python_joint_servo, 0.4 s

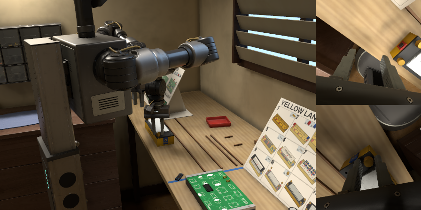R joints 92 -8 -111 120 -71 -8 161, 321 2 839, 0 0 -100, -82 57 0, 24. L joints 102 47 -118 137 -71 -8 8, 369 303 881, 0 0 -100, 21 -98 0, 47. Torso joints 715. Base. Camera -287 -1177 1415, 44 84 -32, 88 -48 -6
right.servo_j([1.612, -0.135, -1.931, 2.090, -1.232, -0.141, 2.805])
right.gripper.move(0.024)
left.servo_j([1.787, 0.828, -2.059, 2.384, -1.239, -0.133, 0.137])
left.gripper.move(0.047)
torso.move(0.715)
base.move(0.000, 0.000, 0.000)

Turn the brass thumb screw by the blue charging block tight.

right.servo_j([1.640, -0.149, -1.972, 2.090, -1.178, -0.138, 1.941])
left.servo_j([1.778, 0.826, -2.062, 2.380, -1.236, -0.141, 0.133])
torso.move(0.718)
base.move(0.000, 0.000, -0.001)
